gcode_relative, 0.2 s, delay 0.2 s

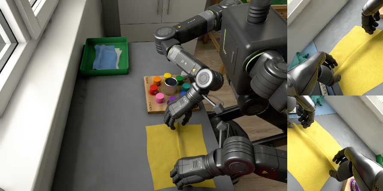R 330 226 29, -7 -2 -100, 96 27 -7, 29, tips 15 25 125, 21 69 126, 4 69 126, -13 67 122, -28 68 110. L 327 427 28, -8 1 -100, -99 13 8, 29, tips 15 -25 124, 21 -69 125, 4 -70 125, -12 -66 122, -28 -69 110. Base. Camera 476 671 687, -1 -67 -74, -100 1 0

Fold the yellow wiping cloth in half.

T1 G91 G1 X3.5 Y0.8 Z-1.0 A-0.1 B0.4 C0.0 S42.3
T1 M100 (ring) 0.0 1.9 0.2
T1 M100 (little) 0.2 2.0 0.0
T2 G91 G1 X3.5 Y0.0 Z-0.7 A0.5 B0.5 C0.0 S42.2
T2 M100 (ring) 0.0 -1.1 0.4
